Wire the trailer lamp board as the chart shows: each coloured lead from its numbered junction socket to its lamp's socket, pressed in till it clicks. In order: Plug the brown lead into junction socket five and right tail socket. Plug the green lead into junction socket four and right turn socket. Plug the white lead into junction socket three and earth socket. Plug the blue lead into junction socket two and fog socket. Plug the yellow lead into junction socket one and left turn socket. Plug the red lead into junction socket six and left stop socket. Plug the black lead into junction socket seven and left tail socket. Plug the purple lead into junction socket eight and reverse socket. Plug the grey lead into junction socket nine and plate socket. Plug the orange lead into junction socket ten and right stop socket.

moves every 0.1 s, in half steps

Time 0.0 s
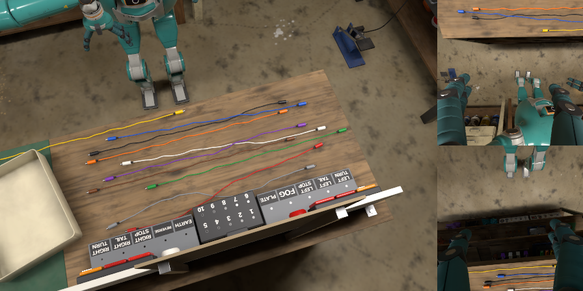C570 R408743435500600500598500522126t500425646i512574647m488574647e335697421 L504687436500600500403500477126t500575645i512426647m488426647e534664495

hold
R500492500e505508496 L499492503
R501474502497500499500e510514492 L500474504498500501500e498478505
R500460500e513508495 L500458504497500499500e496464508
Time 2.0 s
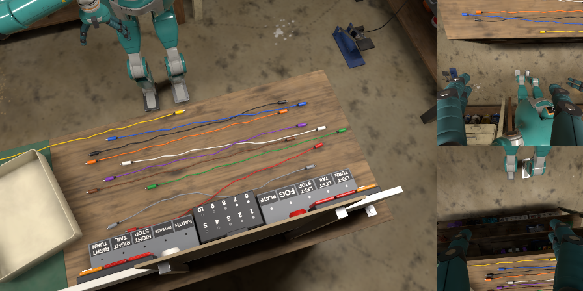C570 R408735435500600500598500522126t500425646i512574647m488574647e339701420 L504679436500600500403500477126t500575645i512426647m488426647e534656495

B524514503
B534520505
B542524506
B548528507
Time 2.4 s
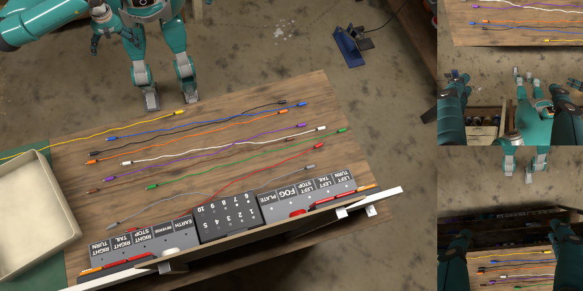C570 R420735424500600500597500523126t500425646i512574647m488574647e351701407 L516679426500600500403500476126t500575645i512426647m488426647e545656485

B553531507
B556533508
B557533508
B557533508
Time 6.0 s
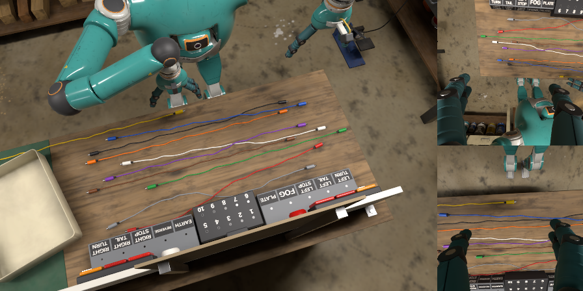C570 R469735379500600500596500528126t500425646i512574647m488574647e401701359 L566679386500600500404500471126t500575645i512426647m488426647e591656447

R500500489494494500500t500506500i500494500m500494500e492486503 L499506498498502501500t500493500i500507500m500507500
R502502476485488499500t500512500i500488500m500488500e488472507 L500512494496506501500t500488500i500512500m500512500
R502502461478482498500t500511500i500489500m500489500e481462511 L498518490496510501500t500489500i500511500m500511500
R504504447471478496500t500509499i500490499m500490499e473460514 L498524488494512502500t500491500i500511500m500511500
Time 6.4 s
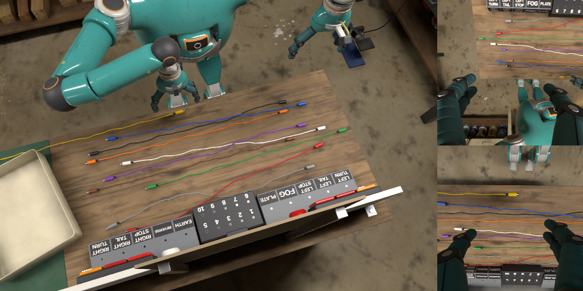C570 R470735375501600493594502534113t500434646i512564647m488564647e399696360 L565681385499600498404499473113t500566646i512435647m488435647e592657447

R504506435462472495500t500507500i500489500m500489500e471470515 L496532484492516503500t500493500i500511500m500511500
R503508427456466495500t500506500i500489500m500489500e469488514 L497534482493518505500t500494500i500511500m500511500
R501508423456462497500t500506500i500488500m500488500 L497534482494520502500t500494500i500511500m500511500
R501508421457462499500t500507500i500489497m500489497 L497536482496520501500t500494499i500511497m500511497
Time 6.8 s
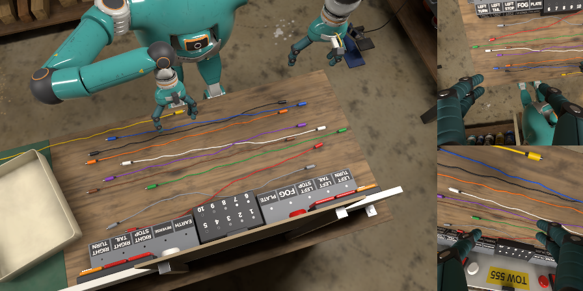C570 R471736360508594466585512552091t500443646i512552647m488552647e392693363 L565688382497600494401496486091t500557646i512448647m488448647e594661447

R497508424455462500500t500507499i500489492m500489492 L496536482496520501500t500493500i500511493m500511493
R497504429454462502500t500508500i500487486m500487486e454528515 L497534482496520501500t500492500i500512487m500512487
R495502436455460504500t500509497i500488487m500488487 L498532484498520501500t500491498i500512487m500512487
R494502438455460506500t500509494i500489492m500489492 L498532484498518501500t500491494i500511491m500511491
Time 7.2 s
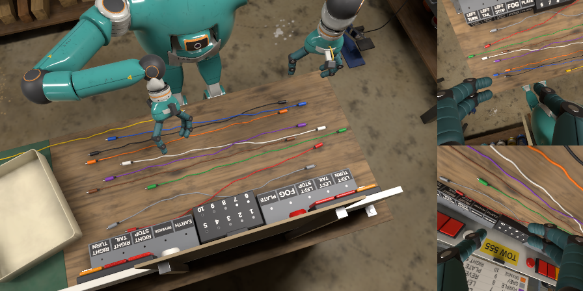C570 R471738341523576439564535568062t500453645i512533634m488533634e383698367 L564696377495600493400495503063t500547645i512466635m488466635e596664446

R492498443457462510500t500509491i500490497m500490497 L499532485500518500500t500491490i500510496m500510496
R491498448457462512500t500513487i500494499m500494499 L499530485500518500500t500490487i500509499m500509499
R491496452458462513500t500511489i500494499m500494499 L499530485500518500500t500489489i500506499m500506499
R488496455459464515500t500508494i500494500m500494500 L499530485500518500500t500491494i500505500m500505500
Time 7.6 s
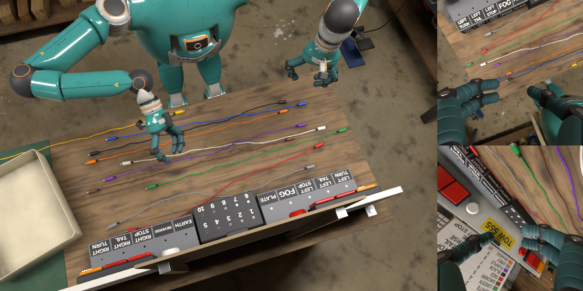C570 R469737329537557427540562568038t500469631i512524631m488524631e373701373 L564703374494600493401495516039t500533632i512477631m488477631e597666444

R486494456459464515500t500505498i500495500m500495500 L501530487500518500500t500493498i500504500m500504500
R485496459458462518500t500505500 L501530487499520498500t500495500e499504492
R482496464458464520500t500506500 L500528487501518497500t500495500
R480496469461464521500t500504499i500499499m500499499 L498526488501518497500t500496499i500501499m500501499
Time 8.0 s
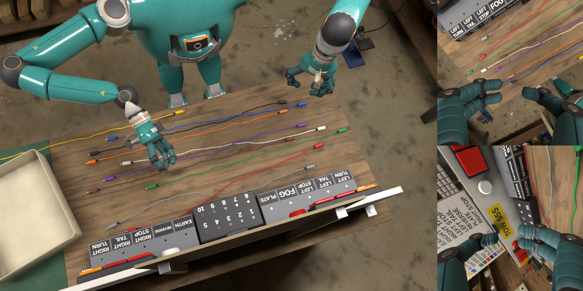C570 R466735320551540423513584552027t500475630i512519631m488519631e364701380 L564709372494600495405496530027t500525630i512481631m488481631e597668441

R479496472462464523500t500506498i500496498m500496498 L500528487500518500500t500494498i500503498m500503498
R478498476462462525500t500501500i500499500m500499500 L500528489500518500500t500499500i500501500m500501500
R477500479463462527500t500503499i500497499m500497499 L501528491501518497500t500497499i500503499m500503499
R475500484465464526500t500501501i500502501m500502501 L500526489501518497500t500499501i500499501m500499501
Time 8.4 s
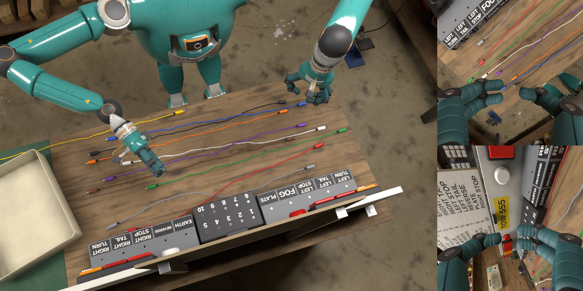C570 R462734314565529430485595526021t500479629i512517630m488517630e358699387 L564716369494600496410497543022t500521629i512483630m488483630e597670439

R472502487465462526500 L500526489501518497500i500498501m500498501
R472502489465462526500 L500526489499516498500i500498501m500498501
R471502490465462528500 L501526491499516498500
R469502492468462529500 L501524491501516497500
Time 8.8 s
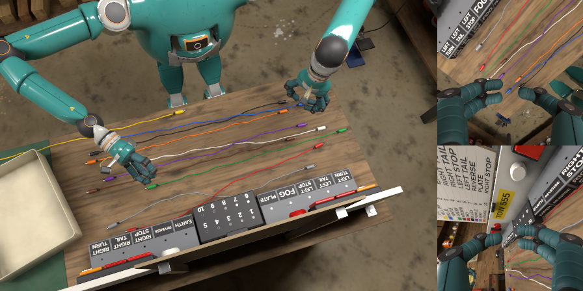C570 R456734312577527442463592493021t500480629i512519630m488519630e355699391 L564721367496600497416498554022t500520630i512481631m488481631e597672436

R468502495468462529500 L501524491502516499500
R466504495468462529500 L501526491500516500500
R464506494469462531500 L501528491499518498500
R462504495469462531500 L501526491499518498500
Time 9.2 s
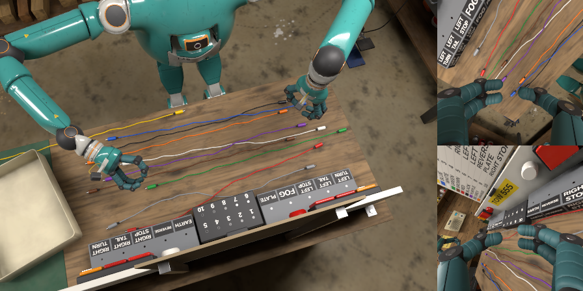C570 R449735311585533458450577460021t500480629i512519630m488519630e353700393 L564727365496600498423498564022t500520630i512481631m488481631e597675434

R460506496471462532500 L501526491501516497500
R456510497472462534500 L501528491501516497500e497504491
R454510496475460535500 L501528491499518498500
R452514497475460535500 L501526491499518498500
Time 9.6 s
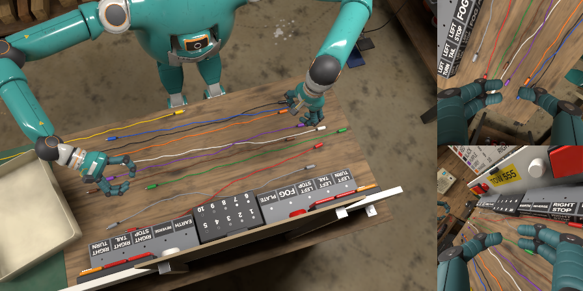C570 R440737311585545472449555434021t500480629i512519630m488519630e354701391 L564732363497600499431499572022t500520630i512481631m488481631e596676432

R452516498477462536500 L501530491499518498500
R449518500478462538500 L501530491500518500500
R449520500480462539500 L501530491500518500500
R449524500483462540500 L501530491499518498500
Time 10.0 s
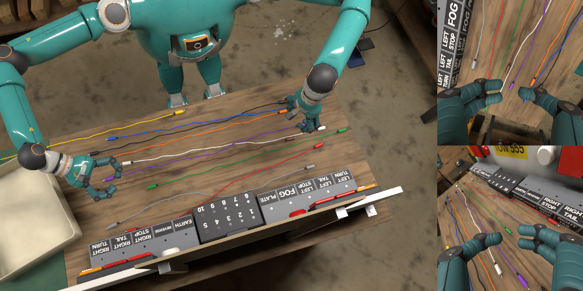C570 R428742311574566487462526411021t500480629i512519630m488519630e357702388 L565739361498600499443499582022t500520630i512481631m488481631e596679430

R449526502486462542500 L502530493499518498500
R452526503486462543500 L504530492501516497500
R454526502489462545500 L504530492499516498500
R455528500489464545500 L502532493500518500500
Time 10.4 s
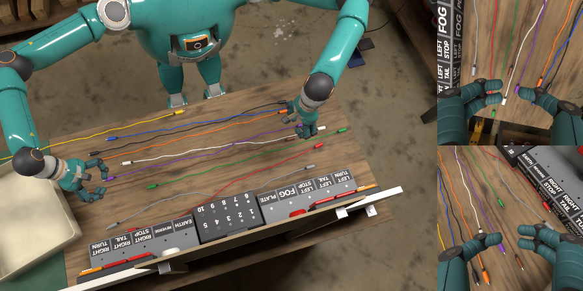C570 R417748312552585498484507401021t500480629i512519630m488519630e361702383 L565746360500600499454500589022t500520630i512481631m488481631e596682428

R457528499489464545500 L502532493500518500500
R459524498491464544500 L502534493500516500500
R461524498493464543500 L502536493499514498500e498510490
R466526495494466541500 L502538495499514498500e497510491
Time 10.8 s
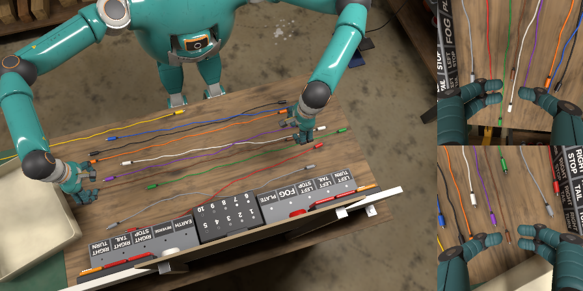C570 R407754311522597501510498401021t500480629i512519630m488519630e364702379 L566753358500600500465500594022t500520630i512481631m488481631e596685426

R473530495496472536500 L500538496500512500500e500514494
R481534494496480529500 L500540496500510500500e498516490
R489536498498488518500 L501538497
R496534500499494509500 L500534500500502500500
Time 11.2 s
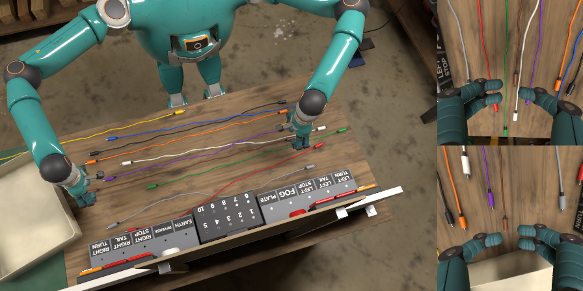C570 R402761310501600500527500404021t500480629i512519630m488519630e367704377 L566762357500600500472500596022t500520630i512481631m488481631e596688424

R498520501 L500518500
R500508500 L500506500
hold
hold
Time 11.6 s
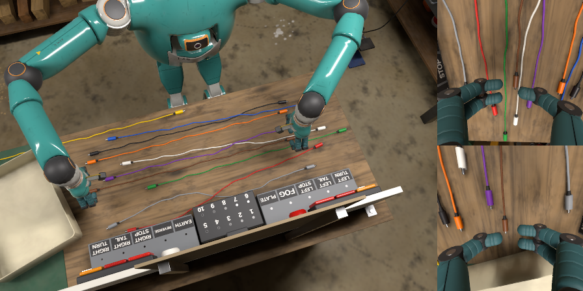C570 R402764310500600500527500404021t500480629i512519630m488519630e367705377 L566764357500600500472500596022t500520630i512481631m488481631e596690424

R503518503 L498520507
R505538507501500497500 L496540512t500499500
R505546509t500503499i500498499m500498499 L495550515500498500500t500496499i500502499m500502499
R505544507t500502500i500498500m500498500 L494546513500498500500t500497500i500502500m500502500
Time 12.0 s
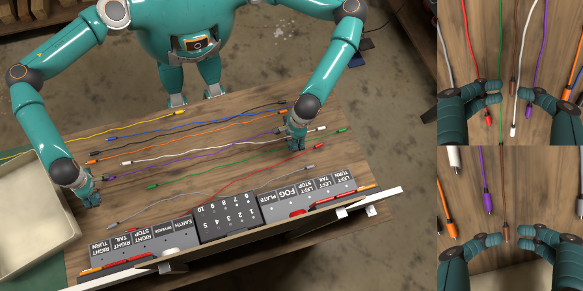C570 R403771311501600500527500404021t500481629i512518630m488518630e367707377 L565771359500600500472500596020t500519629i512482630m488482630e597692424

R504536505t500504499i500497499m500497499 L497538510t500497499i500503499m500503499
R501528502t500506497i500495498m500495498 L500528504t500494497i500505498m500505498
R500520500t500501500i500499500m500499500 L500520500t500500499i500501500m500501500
R500514500t500501500i500499500m500499500 L500514500t500499501i500503501m500503501
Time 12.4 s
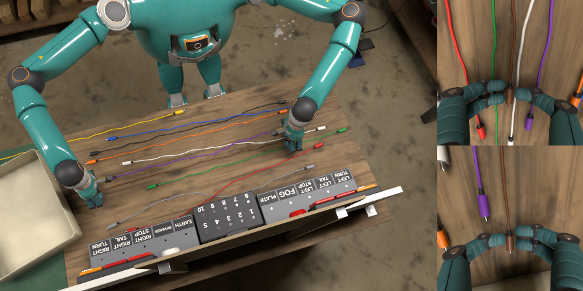C570 R403777312501600500527500404012t500485628i512515629m488515629e367709377 L565778361500600500472500596013t500515628i512485630m488485630e597695424

R500508500i500499500m500499500 L500508500t500498502i500503501m500503501
R500504500t500502500i500498500m500498500 L500504500i500504501m500504501
Rt500503499i500497499m500497499 Lt500496500i500505500m500505500
Rt500503499 Lt500501500i500505500m500499500
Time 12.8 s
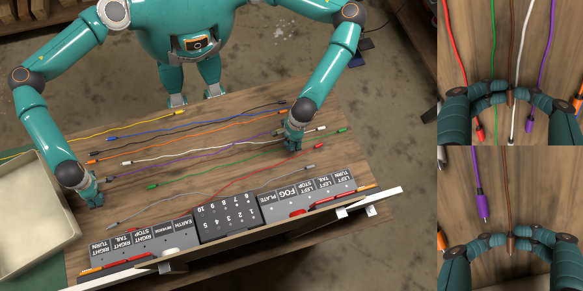C570 R403778312501600500527500404009t500487628i512513629m488513629e367710377 L565778361500600500472500596007t500513629i512490631m488488631e597696423

Rt500503499i500497499m500497499 Li500505500m500499500
Rt500503499i500497500m500496499 Lt500499499i500501499m500502499
Rt500504499i500497500 Lt500495498i500503498m500506498
Rt500505498i500497499m500495499 Lt500491496i500505496m500509496
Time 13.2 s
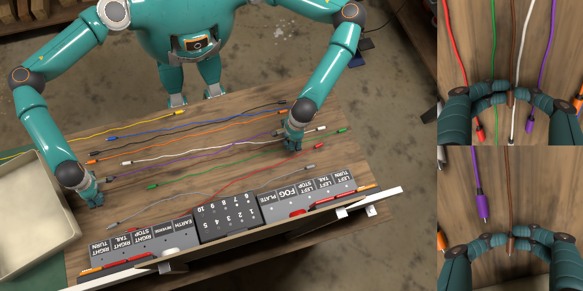C570 R403778312501600500527500404006t500488628i512511629m488512629e367710377 L565779361500600500472500596005t500513629i512492630m488489630e597696423

Ri500496498m500495498 L500502500t500491495i500506496m500509496
Rt500506497i500495498m500494498 Lt500491495i500507496
Rm500493497
Rt500506497i500495498
R500500500t500503498i500498499m500497498
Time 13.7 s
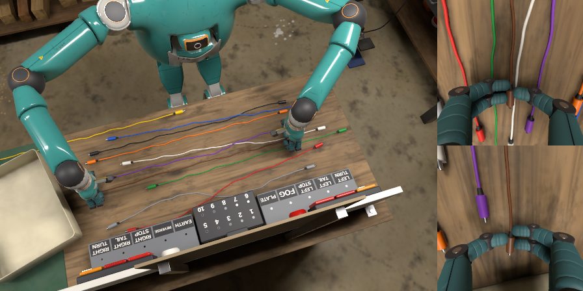C570 R403778312501600500527500404005t500489628i512510629m488512630e367710377 L565779361500600500472500596004t500513629i512492630m488490630e597696423

R500498500t500496500i500504500m500503500
R500496500t500492502i500508501m500507501
R500492500t500491502i500509501m500507501
R500484500t500494501i500506501
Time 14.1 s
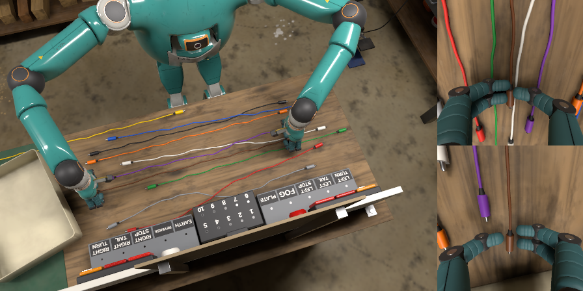C570 R403777312501600500527500404020t500481630i512518630m488518630e367709377 L565779361500600500472500596004t500513629i512492630m488490630e597696423

R500478500t500498500
R501470497
R501468497
R500478500
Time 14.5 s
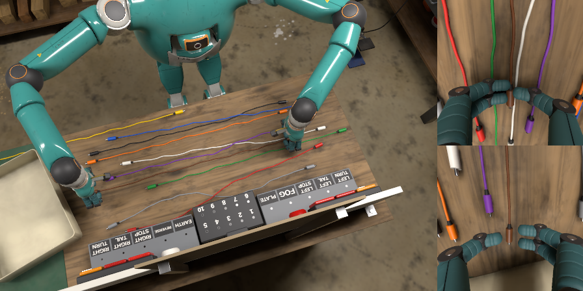C570 R404770312501600500527500404022t500480629i512519630m488519631e366707377 L565778361500600500472500596004t500513629i512492630m488490630e597696423

hold
hold
hold
hold
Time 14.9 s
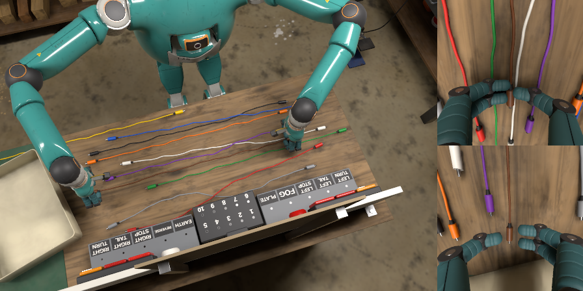C570 R403770312501600500527500404022t500480629i512519630m488519631e366707377 L565779361500600500472500596004t500513629i512492630m488490630e597696423

R499512496500504500500
R496522495501508502500t500503500i500497500m500497500
R495528493501508502500t500504499i500498499m500498499
R495526493498508501500t500502500i500498500m500498500
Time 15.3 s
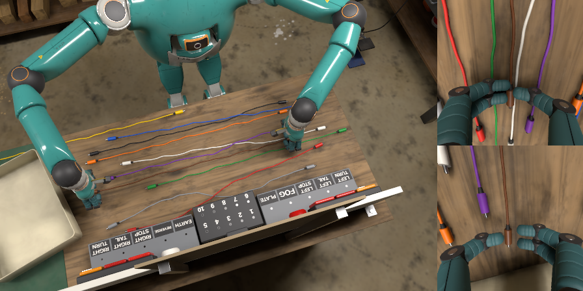C570 R403775311500600501522501403018t500483629i512517630m488518630e367709376 L565779361500600500472500596004t500513629i512492630m488490630e597696423

R499526496t500502499i500498499m500498499
R500524500t500498500i500500501m500500501
R500520500t500502499i500498499m500498499
R500514500t500504498i500496498m500496498
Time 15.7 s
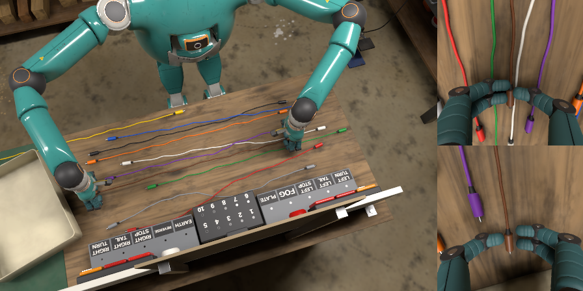C570 R403778311500600499521499402015t500483628i512516629m488516629e367710376 L565778361500600500472500596004t500513629i512492630m488490630e597696423

Rt500508497i500494498m500494498
R498514501t500507497m500494498
Rt500506498i500496499m500495499
Ri500496500m500495500
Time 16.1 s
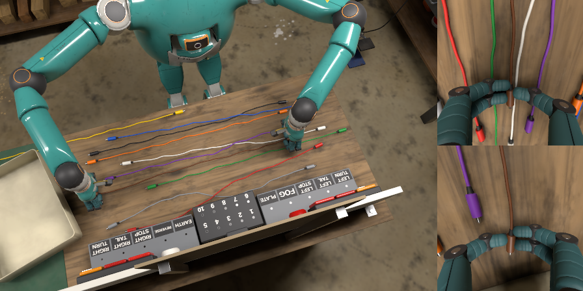C570 R403779310500600499521499402007t500488626i512512627m488513627e367711376 L565779361500600500472500596004t500513629i512492630m488490630e597696423

hold
Rt500505499
Ri500495499m500494499
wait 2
R499494503t500511495i500491497m500490497 L502484499t500486491i500511494m500513493
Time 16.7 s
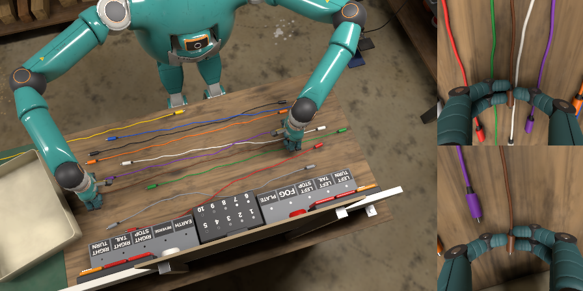C570 R403779310500600499521499402006t500488627i512511628m488512628e367711376 L565778361500600500472500596004t500513629i512492630m488490630e597696423

R499476503502500499500t500515491i500487494m500486494 L499464498499500503500t500481487i500514491m500516490
R501452497497504492500t500516489i500486493m500485492 L493440492495498508500i500515491m500517490e503470514
R504440492492506484500t500516489i500486492m500484491 L484428485492496518500t500481486
R508440482486512473500 L467422469484494532500t500481486
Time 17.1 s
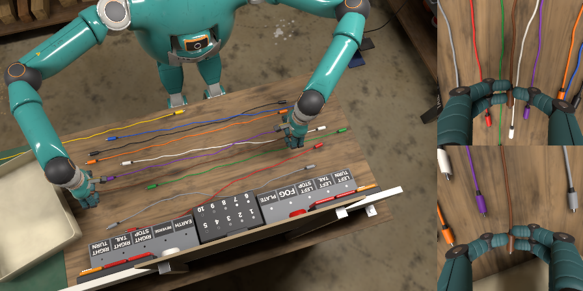C570 R403769309508600495517494402004t500489627i512510629m488512629e365707378 L562765358491599495470502595004t500512629i512492630m488490631e598691426

R514442474482516462500i500486492 L455422455478492544500t500480486i500516490m500518489
R517444466480520458500t500517489 L447428443476488550500
R520446463478522457500 L442434436473486548500
R523450459478522457500e481482524 L438442429470484545500
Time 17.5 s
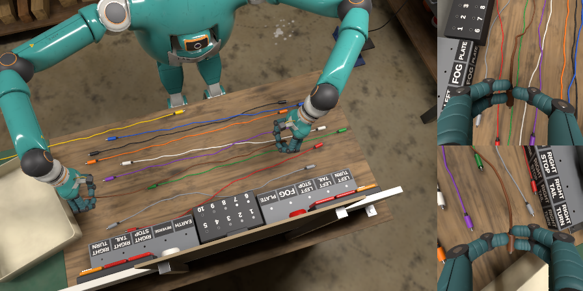C570 R407758302532592480500478402004t500490627i512510629m488512630e360704384 L551751347462590477461507592003t500512630i512492631m488490631e600692429

R527450458477524455500e483488523 L434450426469484543500
R530450455475526456500e484498521 L428456422470482541500
R530462455478528457500e487502516 L426468421472480540500
R531462450478530457500 L424470417472478540500
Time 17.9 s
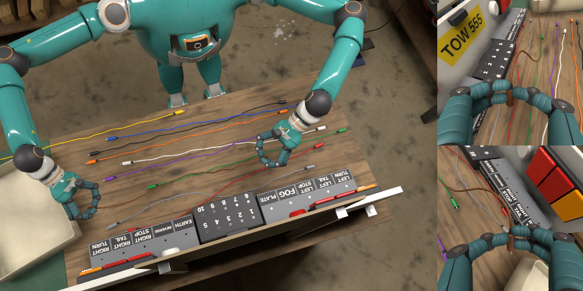C570 R414747292553573457473466410004t500490628i512510629m488512630e357703388 L536741329443568454446512584003t500511630i512492631m488490631e599697425

R531470452480530456500 L426480415472476540500
R531476450480530456500 L429484413473476538500e466532453
R529484447480532456500 L431492411473474538500
R529490447480532456500 L434500409475474535500
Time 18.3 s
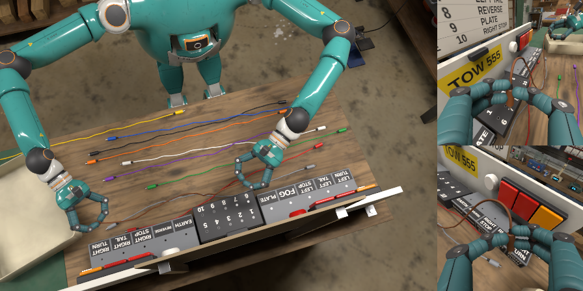C570 R421740279560543432439469427004t500490628i512510629m488512630e356706388 L518736307438536430427508568003t500511630i512492631m488490631e591705415

R528498449480530456500 L436510415476476532500
R531504452478530457500 L434512420474476529500
R533510456478530457500 L430518426474474527500
R533516458478530459500 L431526430476470522500e399522439
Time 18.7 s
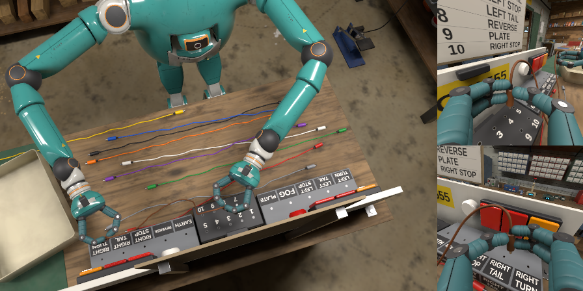C570 R427741269552513415417483447004t500490628i512510629m488512630e360716383 L505738290447509415415503553003t500511630i512492631m488490631e576712402

R528528460483530466500 L438534436481466513500e391526447
R524534468488528474500 L455544448489464504500e395522458
R523536475492528484500 L468544461494462500500
R518542480497526491500 L479552472499464496500
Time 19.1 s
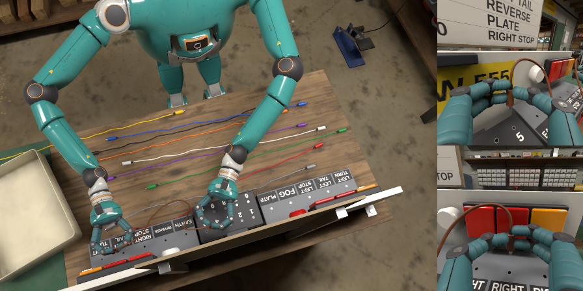C570 R432748262534499406406494466004t500490628i512510629m488512630e369726376 L497746279471500404404502529003t500512630i512492631m488490631e555717393

R515542488499522496500 L484556480500470494500
R508540493499514498500 L492550490500482496500
R504534499500506500500 L497538497501492497500
R500522500 L500522500
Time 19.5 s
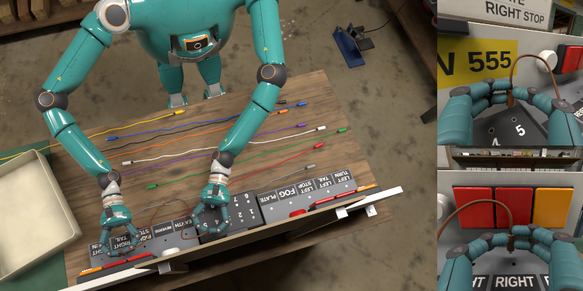C570 R434756261526498403403495474004t500490628i512510629m488512630e375732373 L496756277482501402402505518003t500512630i512492631m488490631e544724392

hold
R500500500
L498500501
hold
hold
